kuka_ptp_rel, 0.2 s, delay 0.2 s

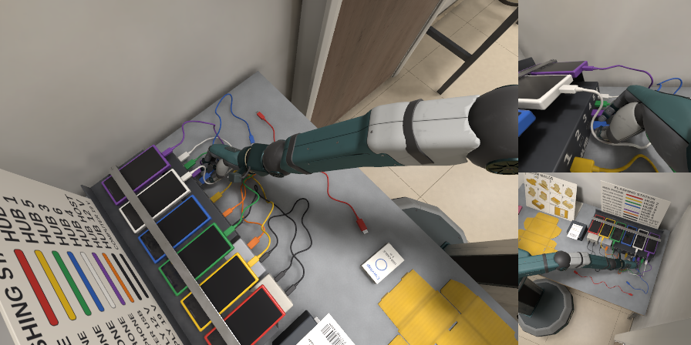R joints -37 93 46 -13 62, 670 498 42, 7 71 -70, 99 -15 -5, 3, tips 12 34 125, 16 60 126, 6 45 62. Torso joints 815. Base. Camera 395 502 719, 27 -16 -95, -64 -77 -5

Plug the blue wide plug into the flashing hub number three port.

GRIP(0.0)
SET_thumb({thumb_x 1.1, thumb_y 4.1, thumb_z -2.6})
SET_index({index_x 1.0, index_y -3.8, index_z -2.5})
